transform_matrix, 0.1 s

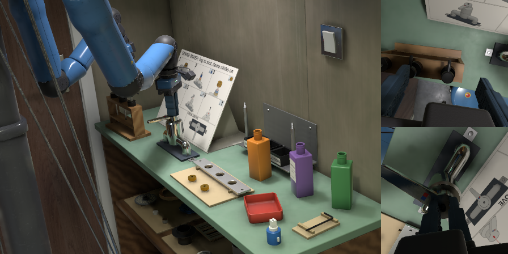R 470 99 144, 0 0 -100, 80 59 0, 15. L 442 334 238, 24 8 -97, -7 -99 -10, 94. Base. Camera -453 -1584 801, 47 81 -35, 84 -54 -10
right matrix: -0.594 0.805 0.000 0.470 0.805 0.594 0.002 0.099 0.002 0.001 -1.000 0.144; gripper: 0.015
left matrix: 0.968 -0.073 0.238 0.442 -0.093 -0.993 0.076 0.334 0.231 -0.096 -0.968 0.238; gripper: 0.094
base: 0.000 0.000 0.000

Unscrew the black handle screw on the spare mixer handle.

right matrix: -0.155 0.988 0.001 0.470 0.988 0.155 0.002 0.098 0.002 0.001 -1.000 0.144
left matrix: 0.969 -0.073 0.238 0.443 -0.093 -0.993 0.077 0.334 0.231 -0.097 -0.968 0.237
